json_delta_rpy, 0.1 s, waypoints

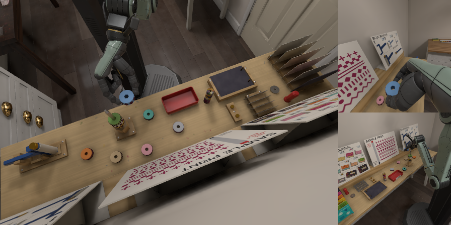R 146 -446 257, 46 -46 -76, -71 -70 -1, 28, tips 20 23 149, 19 87 150, 8 54 76, -14 52 68. Base. Camera 359 -653 740, -12 34 -93, 97 22 -4

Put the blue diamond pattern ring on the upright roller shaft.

{"arm": {"position": {"x": -57.4, "y": -43.2, "z": -0.7}, "rotation": {"roll": 0.0, "pitch": 0.6, "yaw": -7.1}, "grip": 0.11, "thumb": {"thumb_x": 1.2, "thumb_y": 18.7, "thumb_z": -3.3}, "index": {"index_x": 3.2, "index_y": -18.9, "index_z": -4.0}, "middle": {"middle_x": 0.2, "middle_y": -0.5, "middle_z": 0.2}, "ring": {"ring_x": 0.0, "ring_y": 0.1, "ring_z": 0.0}}, "base": {"forward": 0.4, "left": 0.0, "turn_left": 0.0}}
